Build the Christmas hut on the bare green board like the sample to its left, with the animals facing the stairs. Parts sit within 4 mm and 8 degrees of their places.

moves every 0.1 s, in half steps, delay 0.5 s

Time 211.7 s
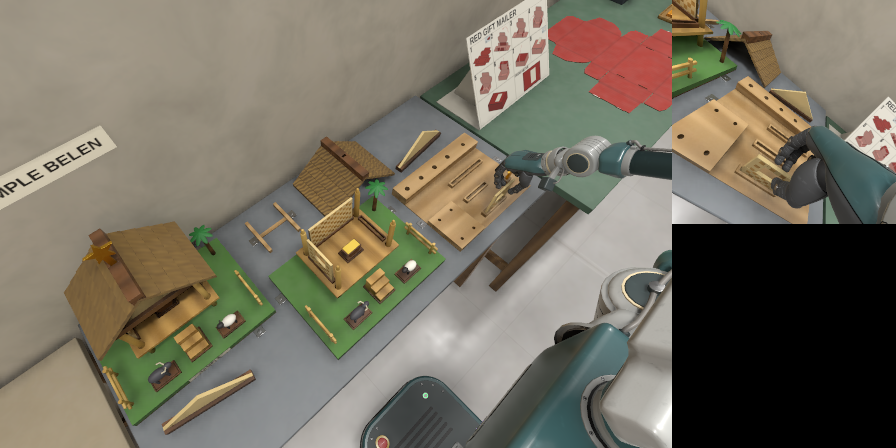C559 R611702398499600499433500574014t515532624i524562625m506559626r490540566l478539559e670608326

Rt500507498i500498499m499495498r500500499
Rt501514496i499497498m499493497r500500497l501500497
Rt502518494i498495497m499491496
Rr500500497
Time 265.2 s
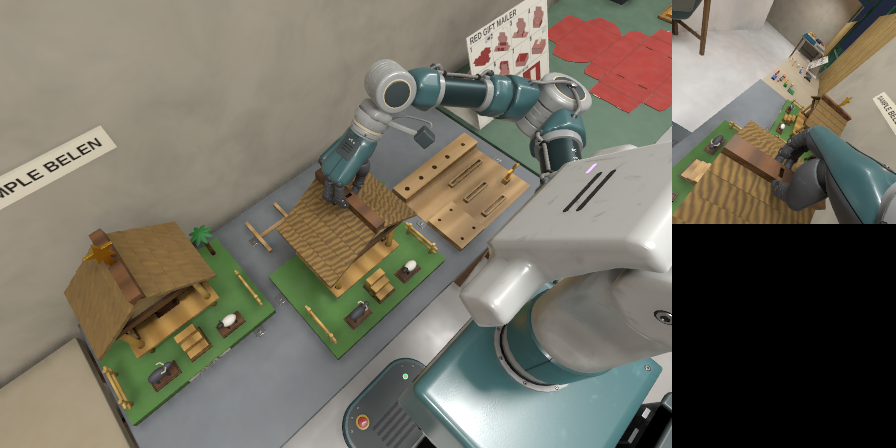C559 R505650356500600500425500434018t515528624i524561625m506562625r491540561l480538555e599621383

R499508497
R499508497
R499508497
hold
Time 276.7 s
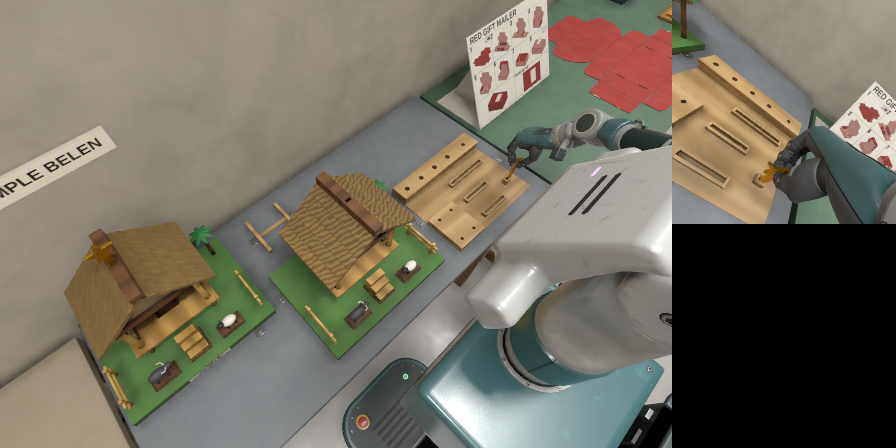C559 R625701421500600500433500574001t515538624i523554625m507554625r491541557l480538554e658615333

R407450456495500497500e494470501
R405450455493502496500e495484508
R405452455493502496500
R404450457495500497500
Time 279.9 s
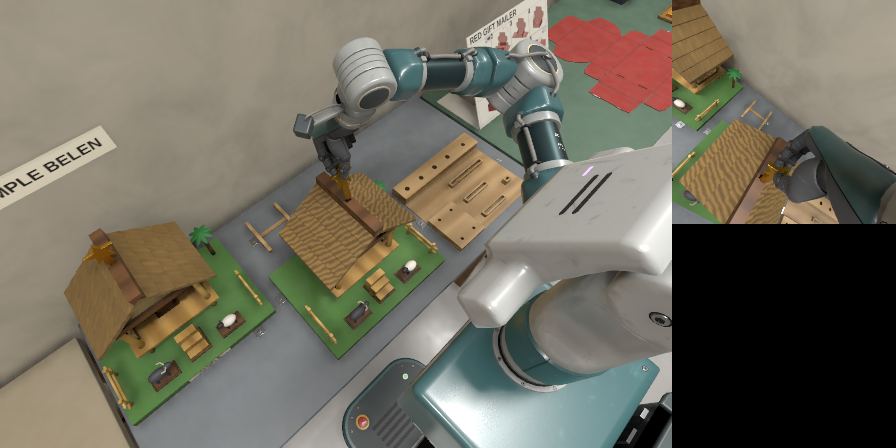C559 R501636360522594475437533570001t515538624i523554625m507554625r491541557l480538554e580606385

R500500496
hold
R500500496
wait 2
R502500497502500501500
R503502495503498502500
R501504494505498503500
R500504496505498503500
R499504497504498500500
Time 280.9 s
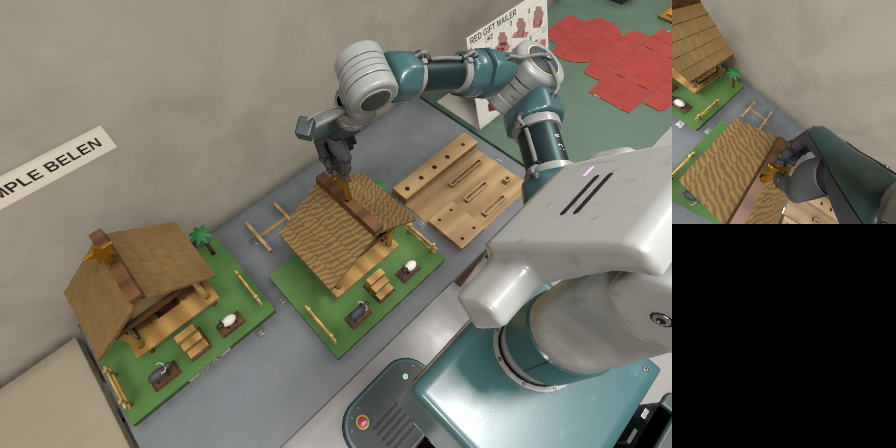C559 R502636359522595476437533570001t515538624i523554625m507554625r491541557l480538554e581607385

R498506499
R496506500502500501500
R494506501
R499504497503500502500
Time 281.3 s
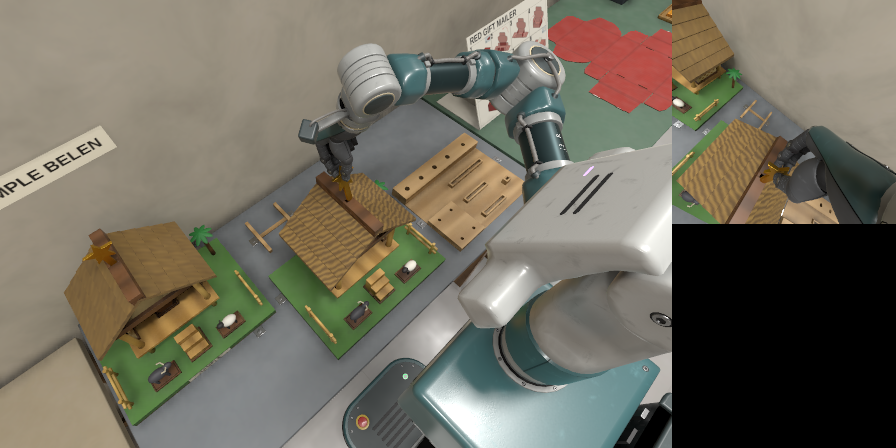C559 R502637359520595478436530570001t515538624i523554625m507554625r491541557l480538554e582607385

R505500492509500508500
R508498486516500512500
R509498485517500515500
R509500485515500514500
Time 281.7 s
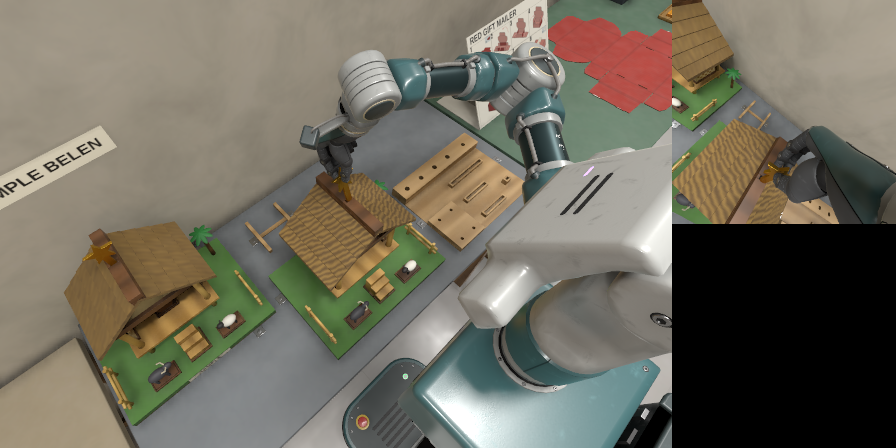C559 R502638360520596480435529570001t515538624i523554625m507554625r491541557l480538554e582607385

R508504486513500513500
R508504486514500511500
R508504486514500511500
R507506488513500510500
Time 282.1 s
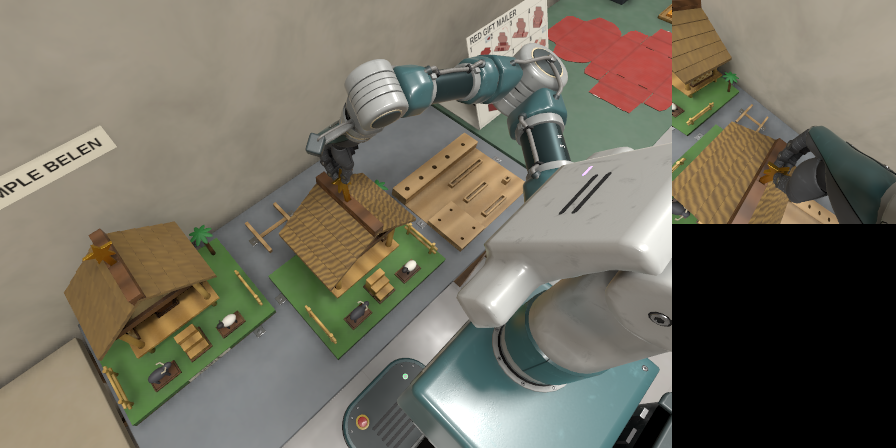C559 R502639359515598485434521572001t515538624i523554625m507554625r491541557l480538554e584608385

R506508490511500509500
R505508492508500505500
hold
R500502496502500501500
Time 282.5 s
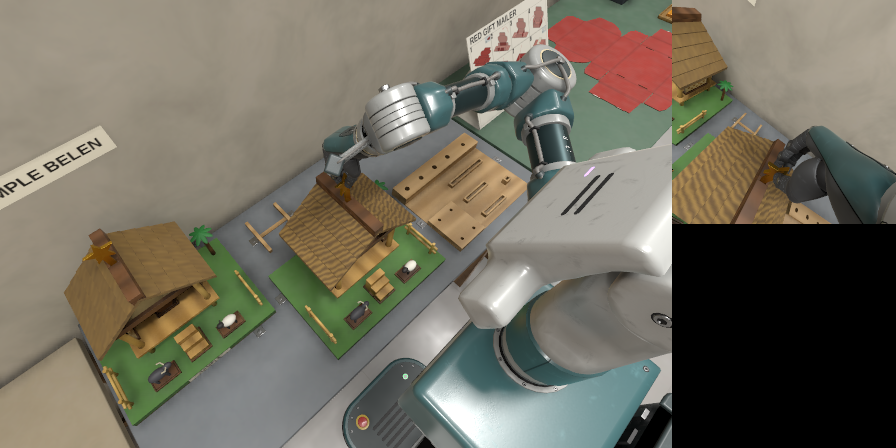C559 R504640358505600496432507573001t515538624i523554625m507554625r491541557l480538554e587608385

hold
hold
Rt501509497i499495498m500496498l500500501
R499498497t500502500i500499500m500499500l500500501
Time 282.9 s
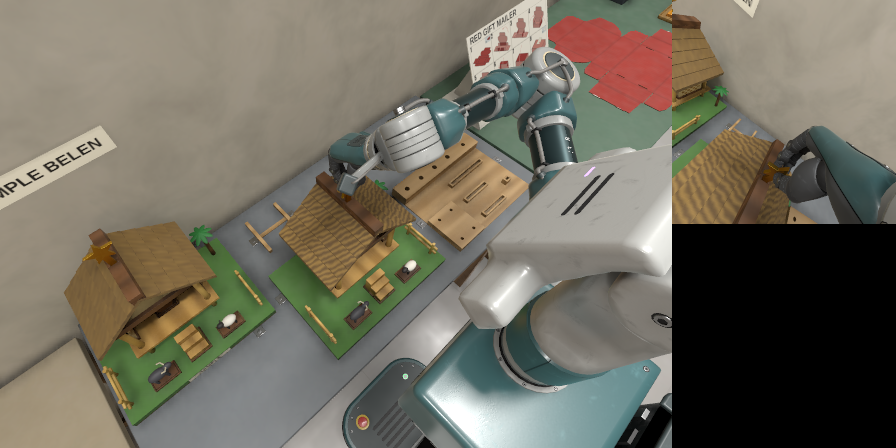C559 R505641356499600503432497573001t515538624i523554625m507554625r491541557l480538554e589610385

Rt500499500i500501500m500501500l501500500
Rt500499500i500502500m500502500l500500499
R500500496t500498500i500502500m500502500
R500496496t500498500i500503500m500503500
R500482496t500493500i500507500m500508500r500499502l501500502
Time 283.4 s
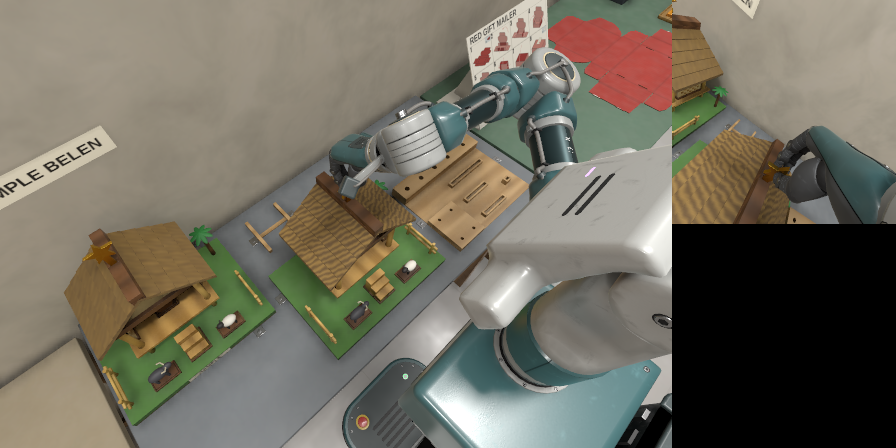C559 R505641356498600504432496573001t515538624i523555625m507554625r491541557l479538554e589610385

R500462496t500488500i500512500m500513500r500498503l500500503
R509446496i500511500m499511500r500499506e510470495
R523436500r499500504l500500502
R552436504t500497500l501500502
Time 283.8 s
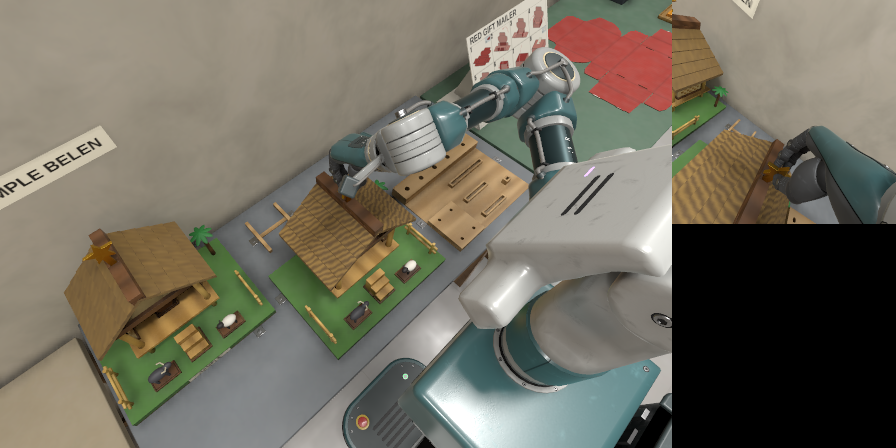C559 R505641356498600504432496573006t515536624i523557625m507557625r491541557l479538553e589610385

R576444507m500501500r500500502
R592448510r500500502
R595448510r500500502l500500501
R586452509r500500502
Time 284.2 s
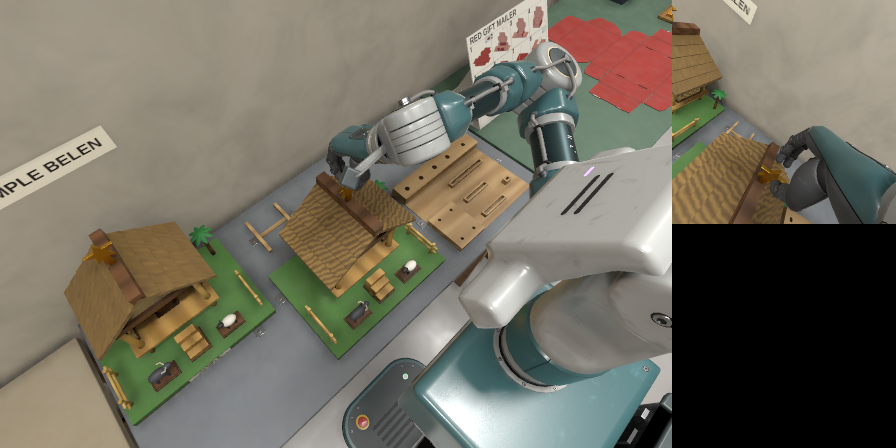C559 R506635356498600504432496573027t515526624i523568625m507568625r491539560l479538556e589606385

R571460507l500501501
R550470503
R531482500l500501501
R514492500
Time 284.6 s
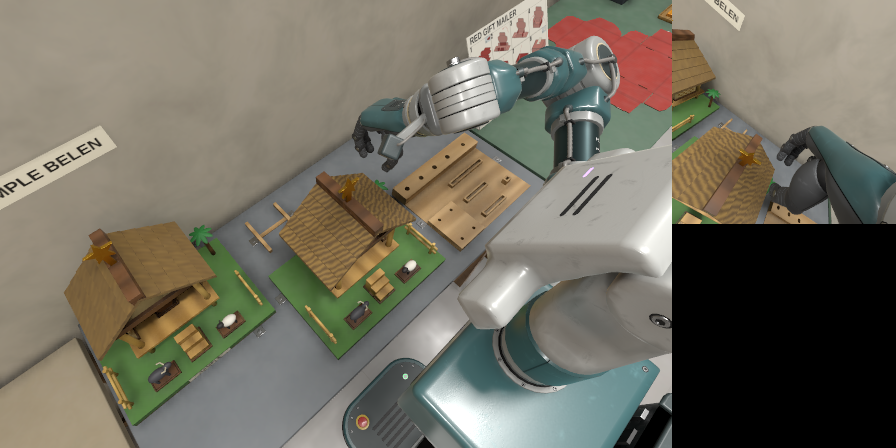C559 R520623359498600504432495573032t515523624i523570625m506571625r490540564l479538558e604603381

hold
R499498497
hold
hold
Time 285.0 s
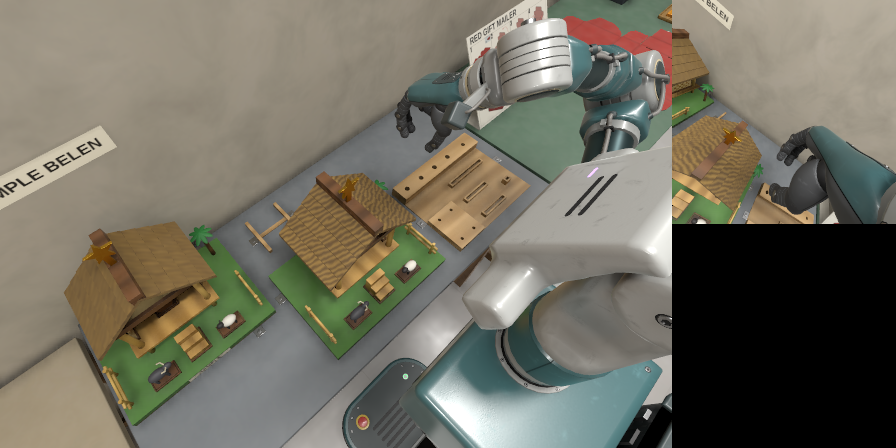C559 R535614361498600504432495573033t515523624i523570625m506571625r490540566l479539559e619604375

hold
hold
hold
hold
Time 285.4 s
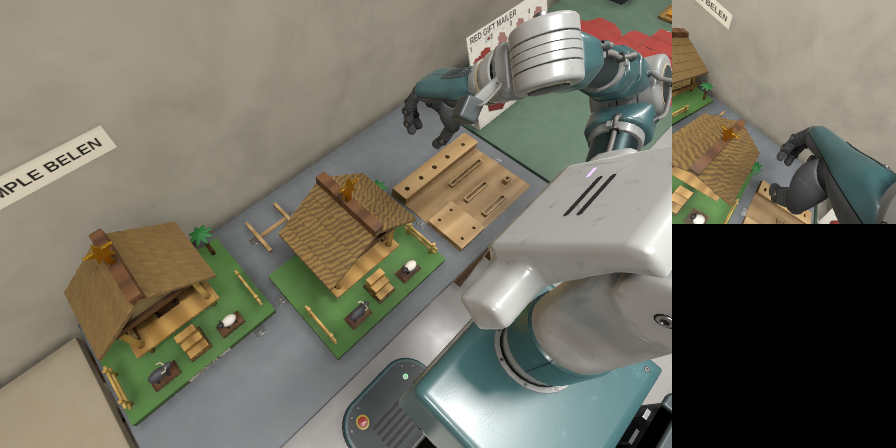C559 R537613361498600504432496573033t515523624i523570625m506571625r490540566l479539560e621604374

hold
hold
hold
hold
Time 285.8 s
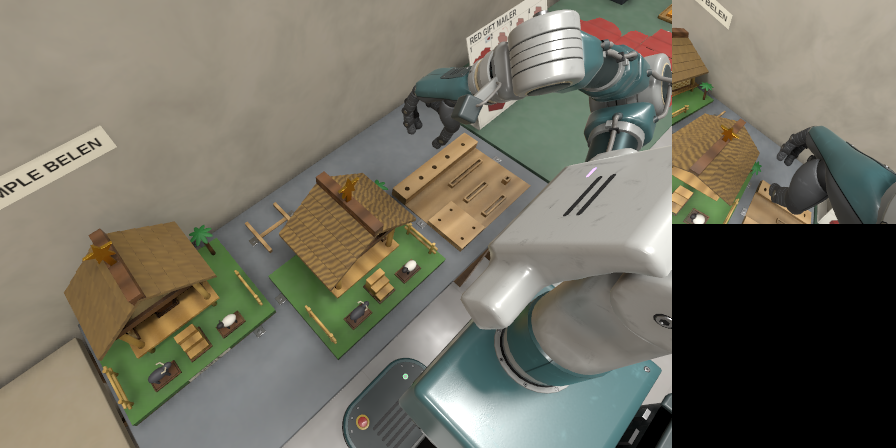C559 R537613361498600504432496573033t515523624i523570625m506571625r490540566l479539560e620604374

hold
hold
hold
hold
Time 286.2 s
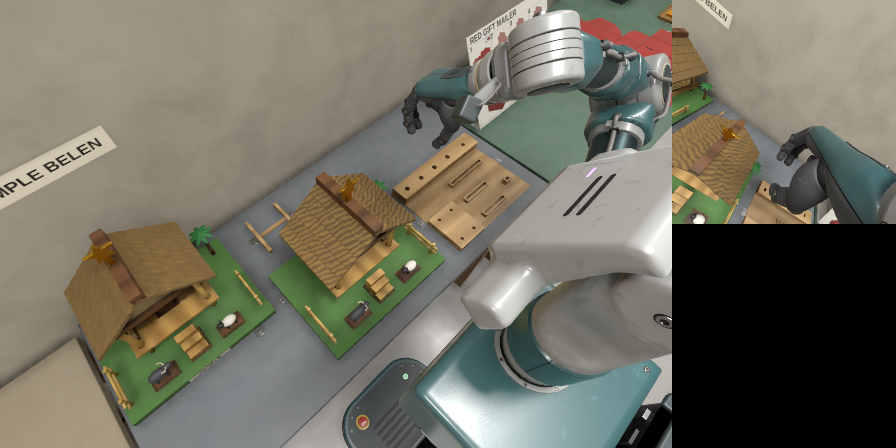C559 R537613361498600504432496573033t515523624i523570625m506571625r490540566l479539560e620604374

done
